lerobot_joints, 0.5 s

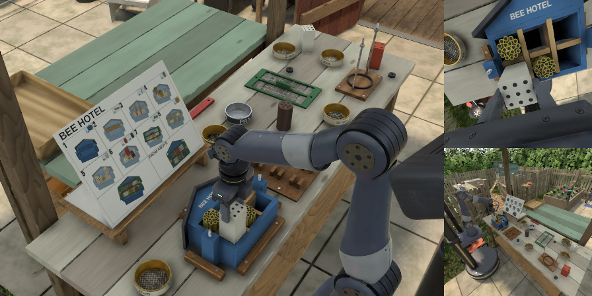R joints 3 16 99 0 66 -3, 422 -18 182, 0 0 -100, 0 -100 0, 51. Torso joints 509. Base. Camera -27 663 1139, 43 -60 -67, -82 -58 0
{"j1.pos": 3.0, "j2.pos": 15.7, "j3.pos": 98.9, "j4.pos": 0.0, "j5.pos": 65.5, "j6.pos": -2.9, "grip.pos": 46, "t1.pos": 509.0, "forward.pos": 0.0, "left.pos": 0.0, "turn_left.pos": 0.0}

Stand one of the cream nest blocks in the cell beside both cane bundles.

{"j1.pos": 3.0, "j2.pos": 16.1, "j3.pos": 99.4, "j4.pos": 0.0, "j5.pos": 64.7, "j6.pos": -2.9, "grip.pos": 41, "t1.pos": 509.0, "forward.pos": 0.0, "left.pos": -0.1, "turn_left.pos": 0.0}
